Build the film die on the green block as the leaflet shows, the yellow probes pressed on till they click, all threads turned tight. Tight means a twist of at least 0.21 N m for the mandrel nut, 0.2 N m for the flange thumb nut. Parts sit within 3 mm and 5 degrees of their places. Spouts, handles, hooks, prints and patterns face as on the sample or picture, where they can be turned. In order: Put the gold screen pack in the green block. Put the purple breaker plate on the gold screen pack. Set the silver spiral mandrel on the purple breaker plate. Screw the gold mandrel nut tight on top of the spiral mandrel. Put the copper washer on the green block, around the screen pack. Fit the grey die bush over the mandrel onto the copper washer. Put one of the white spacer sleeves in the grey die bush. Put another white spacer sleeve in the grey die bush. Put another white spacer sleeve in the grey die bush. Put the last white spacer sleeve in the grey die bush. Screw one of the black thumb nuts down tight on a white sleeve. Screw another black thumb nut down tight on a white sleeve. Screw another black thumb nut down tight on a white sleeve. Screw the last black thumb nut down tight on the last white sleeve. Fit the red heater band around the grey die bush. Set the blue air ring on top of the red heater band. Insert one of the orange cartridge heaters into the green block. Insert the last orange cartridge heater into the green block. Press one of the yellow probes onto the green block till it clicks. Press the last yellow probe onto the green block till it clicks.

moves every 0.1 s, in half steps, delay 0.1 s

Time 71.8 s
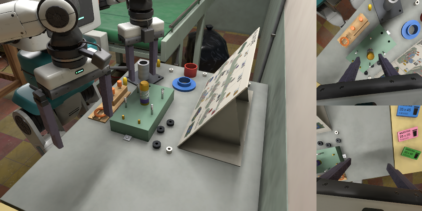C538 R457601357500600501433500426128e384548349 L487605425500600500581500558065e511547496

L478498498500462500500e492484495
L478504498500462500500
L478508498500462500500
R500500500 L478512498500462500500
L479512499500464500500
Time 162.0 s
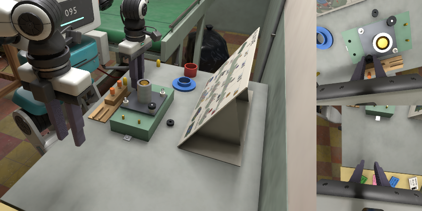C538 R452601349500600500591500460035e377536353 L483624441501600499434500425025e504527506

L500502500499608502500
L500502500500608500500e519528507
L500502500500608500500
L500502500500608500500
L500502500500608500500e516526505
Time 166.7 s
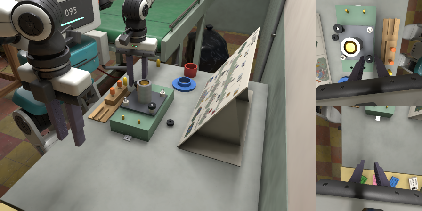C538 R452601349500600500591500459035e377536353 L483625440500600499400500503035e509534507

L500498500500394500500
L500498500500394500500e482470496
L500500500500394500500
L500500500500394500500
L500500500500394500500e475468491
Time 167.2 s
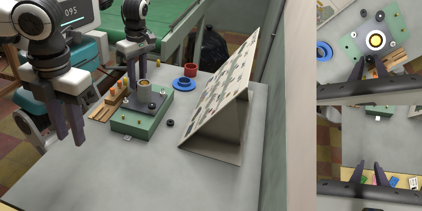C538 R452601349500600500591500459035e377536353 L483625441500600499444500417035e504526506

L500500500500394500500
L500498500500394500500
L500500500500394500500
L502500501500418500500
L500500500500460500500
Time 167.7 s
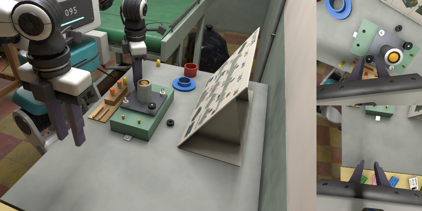C538 R452601349500600500591500460035e377536353 L483625441501600500533500406035e497518504

hold
hold
L500500500500502500464
hold
hold
hold
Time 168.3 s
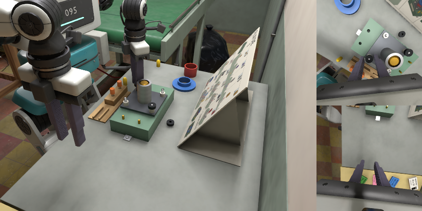C538 R452601349500600500591500460035e377536353 L483625441501600500537500407024e497518503

L500500500500508500500
L500500500500544500500
L500500500500582500500
L501500498500600500500e525526509
L501500498500604500500
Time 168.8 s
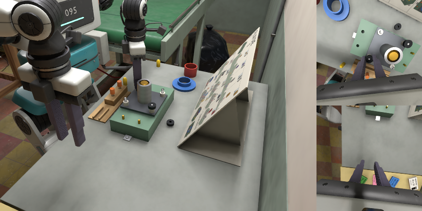C538 R452601349500600500591500459035e377536353 L483625441501600500486500401024e501522505

L501500498500604500500
L501500498500606500500
L501500498498606499500
L501500498498604499500e517524506
L501500498500604500500
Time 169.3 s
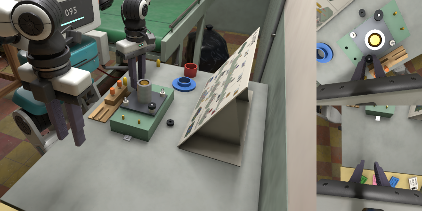C538 R452601349500600500591500459035e377536353 L483625441500600499414500448024e507531507

L501500498500604500500
L501500498498606499500
L501500498498606499500e511522505
L500500500498604499500
L500500500498604499500
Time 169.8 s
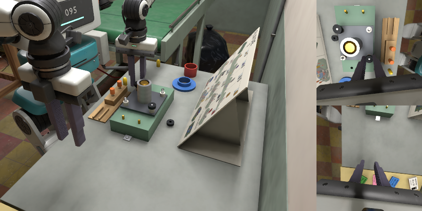C538 R452601349500600500591500459035e377536353 L483625441500600500410500543024e511538508

L500500500500606500500
L500500500500606500500e507518500
L500500500500604500500
L500500500500604500500
L500500500500606500500e507518500
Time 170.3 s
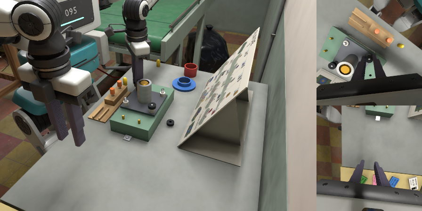C538 R452601349500600500591500459035e377536353 L483625441499600500485500599024e514544508

L500500500500606500500
L500500500500604500500
L500500500500604500500e504514500
L500500500500606500500
L500500500500606500500
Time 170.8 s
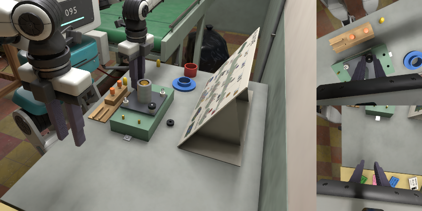C538 R452601349500600500591500459035e377536353 L483625440500600501574500567024e515548508

L502500501500604500500e504514500
L502500501500598500500
L502500501500562500500
hold
hold
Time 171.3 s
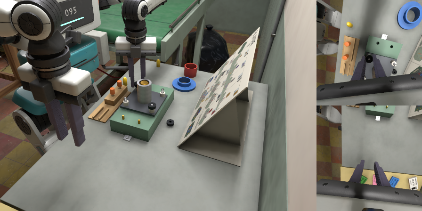C538 R452601349500600500591500459035e377536353 L483625440500600501600500497024e516551507

L502500501500500500500
hold
L502500501500498500511
hold
hold
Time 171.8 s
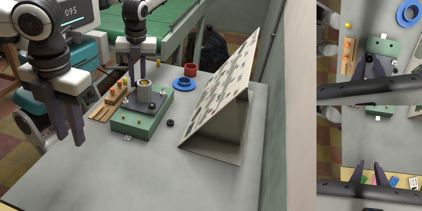C538 R452601349500600500591500460035e377536353 L483625440500600501600500496024e516551507

hold
L500500500500492500500
L498500499500456500500
L498500499500418500500e498486503
L500500500500400500500
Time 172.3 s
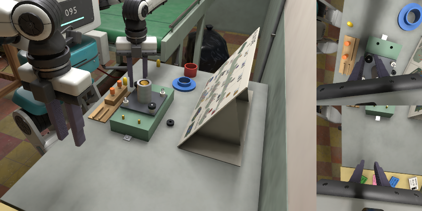C538 R452601349500600500591500459035e377536353 L483625440500600501598500519035e516550508

L500500500500396500500
L500500500500396500500e494480501
L499500502500396500500
L498498499500396500500
L500500500500396500500
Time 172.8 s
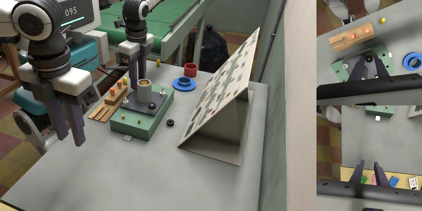C538 R452601349500600500591500459035e377536353 L483625441500600501540500592035e514546508

L500500500500396500500e493478503
L500500500500396500500
L498500499500396500500
L500500500500396500500e492478502
L500500500498396499500
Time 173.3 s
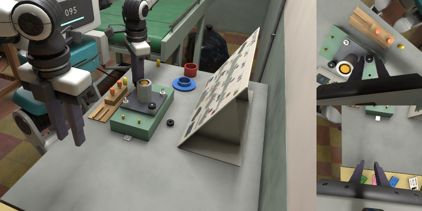C538 R452601349500600500591500459035e377536353 L483625441499600500446499584035e512540508

L500500500498396499500
L500500500499396502500e488476500
L500498500499396502500
L500500500500396500500
L500500500500396500500
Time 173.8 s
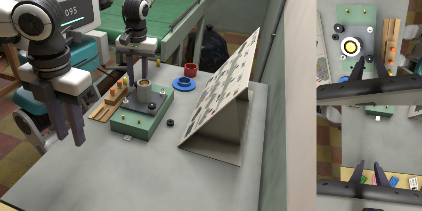C538 R452601349500600500591500459035e377536353 L483625441500600499400500502035e509534508

L501500498500396500500e483472494
L500500500500396500500
L500500500500396500500
L500500500500396500500
L500500500500396500500e475468491
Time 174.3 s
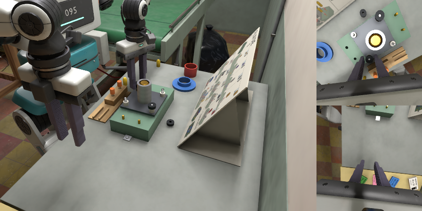C538 R452601349500600500591500459035e377536353 L483625441501600499442500418035e504527506

L500498500500396500500
L500498500500396500500
L500500500500396500500
L500500500500396500500
L500500500500404500500
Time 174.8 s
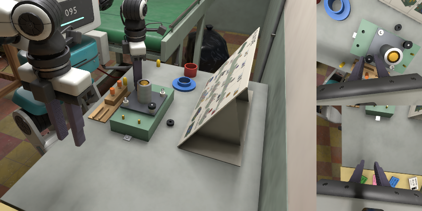C538 R452601349500600500591500459035e377536353 L483625441501600500536500407035e497518503

L500500500500440500500
hold
hold
hold
L500500500500500500465
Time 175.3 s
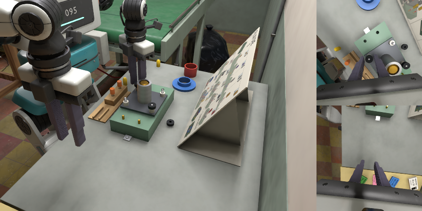C538 R452601349500600500591500460035e377536353 L483625441501600500567500426035e494516502

hold
hold
hold
hold
hold
L501500498500524500500
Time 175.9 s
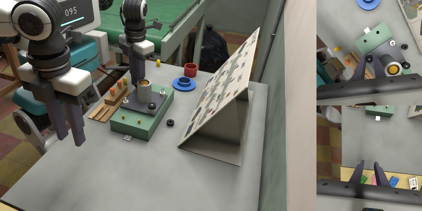C538 R452601349500600500591500459035e377536353 L483625441501600501567500426024e494516502

L501500498500566500500e519516507
L501500498500594500500
L500500500500602500500
L500500500500602500500
L500500500500602500500
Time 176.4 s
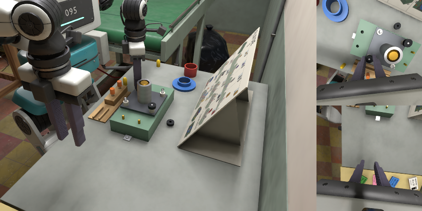C538 R452601349500600500591500459035e377536353 L483625441501600500493500400024e501523505

L501500498500604500500
L501500498500604500500e521526508
L500500500500602500500
L500500500500602500500
L500500500500604500500
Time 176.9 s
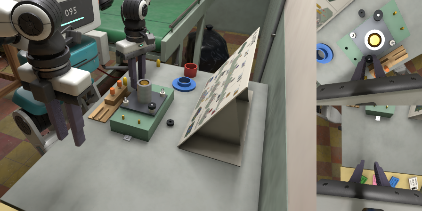C538 R452601349500600500591500459035e377536353 L483625441500600499414500449024e507531507

L500500500500604500500e514524504
L500500500500604500500
L502500501500604500500
L502500501500604500500
L502500501500602500500e509518501
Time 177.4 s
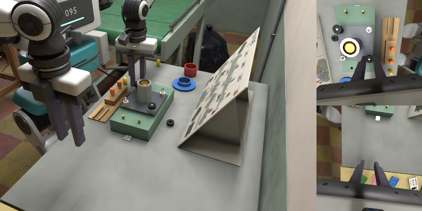C538 R452601349500600500591500459035e377536353 L483625440500600499410500543024e511538508

L502500501500602500500
L502500501500604500500
L502500501500604500500
L502500501500602500500e506516501
L502500501500602500500
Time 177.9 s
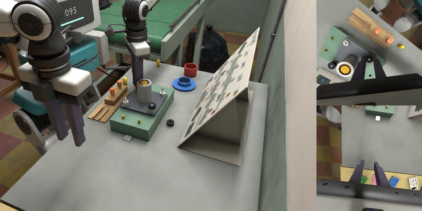C538 R452601349500600500591500460035e377536353 L483625441499600500484500599024e514543508

L502500501498604499500
L502500501498604499500
L502500501500604500500e504512500
L502500501500604500500
L502500501500604500500
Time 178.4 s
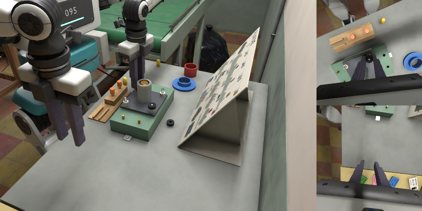C538 R452601349500600500591500459035e377536353 L483625441500600500573500569024e515548508

L502500501500602500500
L502500501500602500500e503510499
L503500499500580500500
L502500501500540500500
hold
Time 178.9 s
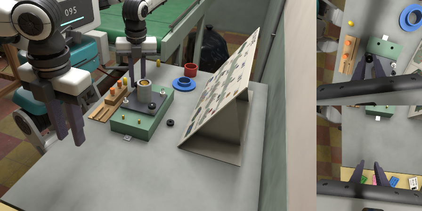C538 R452601349500600500591500460035e377536353 L483625441500600501600500500024e516551508

hold
L502500501500500500511
hold
hold
L500500500
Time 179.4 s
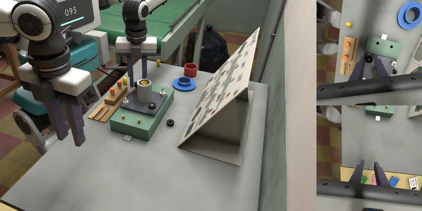C538 R452601349500600500591500460035e377536353 L483625441500600501600500500035e516551508

L498500499500492500500
L498500499500456500500
L500500500500416500500
L500500500500398500500e494480501
L500500500500396500500
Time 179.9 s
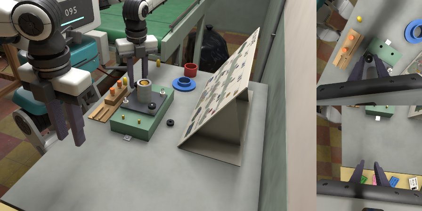C538 R452601349500600500591500459035e377536353 L483625441500600501587500550035e515549508

L498500499500396500500
L498500499500394500500
L500500500500394500500e494482501
L500500500500396500500
L500500500500396500500
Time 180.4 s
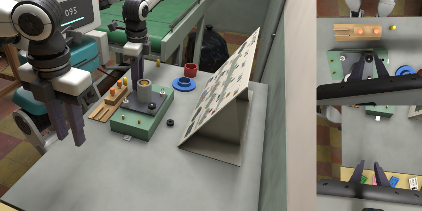C538 R452601349500600500591500459035e377536353 L483625440500600500507500600035e514545508

L499500502500394500500e493478503
L500500500500394500500
L500500500500396500500
L500500500497396501500e490478501
L500500500498396499500
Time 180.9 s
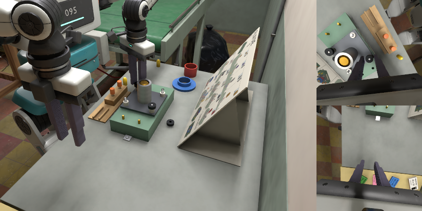C538 R452601349500600500591500460035e377536353 L483625441500600500420500561035e512539508

L500498500500396500500
L500498500500394500500e488476497
L500500500500394500500
L500500500500396500500
L501500498500396500500e483472497
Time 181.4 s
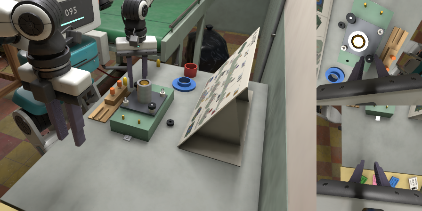C538 R452601349500600500591500459035e377536353 L483625441500600500406500467035e509533507

L500500500500396500500
L500500500500396500500
L500500500500394500500e478468493
L500500500500394500500
L500500500500396500500
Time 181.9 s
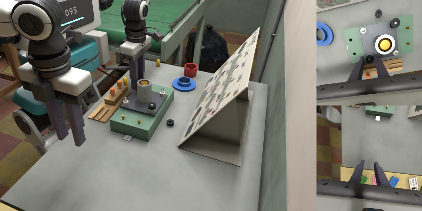C538 R452601349500600500591500460035e377536353 L483625441501600500476500403035e503525505

L500500500500396500500
L500500500500396500500
L500500500500396500500
L500500500500402500500
L500498500500438500500
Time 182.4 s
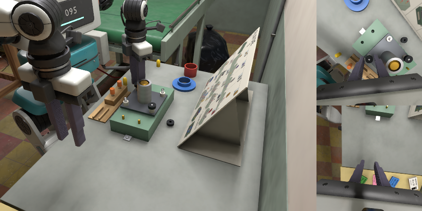C538 R452601349500600500591500460035e377536353 L483625441501600500570500429035e496517503

hold
hold
hold
L500500500500500500465
hold
hold
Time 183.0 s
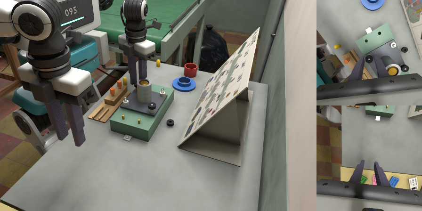C538 R452601349500600500591500459035e377536353 L483625441500600500573500431035e495516502

hold
hold
hold
L500500500500524500500
L500500500500566500500
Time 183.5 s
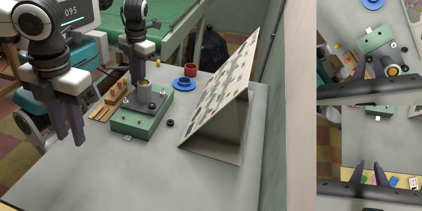C538 R452601349500600500591500459035e377536353 L483625441500600501568500426024e495517503

L500500500500594500500
L500500500500604500500e525526509
L500500500498604499500
L500500500498604499500
L500500500500604500500
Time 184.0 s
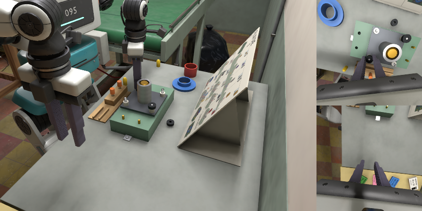C538 R452601349500600500591500459035e377536353 L483625441501600500481500402024e503524505

L500500500500604500500
L500500500500604500500
L500500500500604500500e517526506
L500500500500606500500
L502500501500606500500
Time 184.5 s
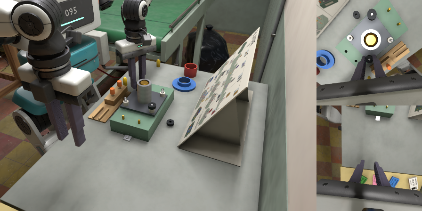C538 R452601349500600500591500459035e377536353 L483625440500600500408500462024e508533507

L502500501500604500500e514524504
L502500501500604500500
L502500501500604500500
L502500501500604500500e510520504
L502500501500604500500
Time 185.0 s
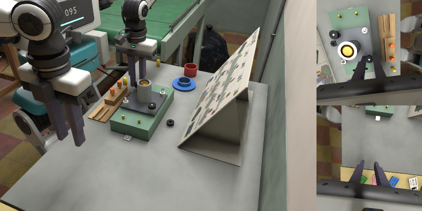C538 R452601349500600500591500460035e377536353 L483625440500600500417500555024e512539508

L502500501500604500500
L502500501500594500500
L502500501500576500500e504510500
L502500501500564500500
L502500501500562500500
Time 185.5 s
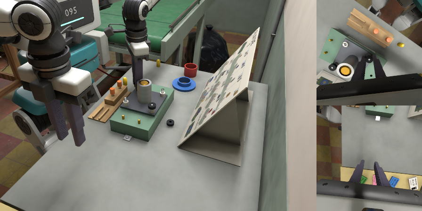C538 R452601349500600500591500460035e377536353 L483625441499600500481500598024e514544508

L502500501500548500500
L502500501500524500500
hold
hold
L502500501501504498511
hold
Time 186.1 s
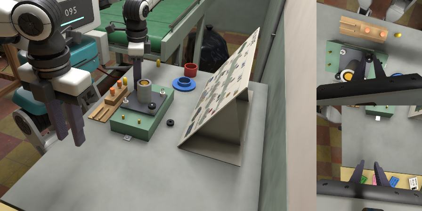C538 R452601349500600500591500460035e377536353 L483625441499600500501500600024e514545508

hold
hold
L500498500
L498478499
L498454499
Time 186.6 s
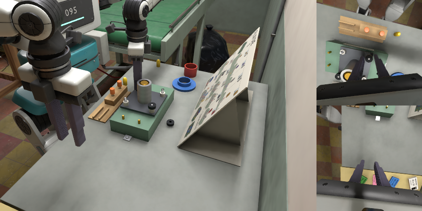C538 R452601349500600500591500459035e377536353 L483624441500600500502500600035e514544508

L501428494500498500500
L505408489500496500500e483458504
L509402478500492500500e478454493
L514410462500486500500e476460478
L523428441500478500500
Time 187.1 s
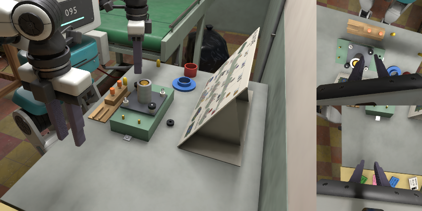C538 R452601349500600500591500459035e377536353 L485602437500600500498500600035e509534507

L529450424500472500500
L535484413500468500500
L535518413500466500500
L530554429498472499500
L524580447499480497500
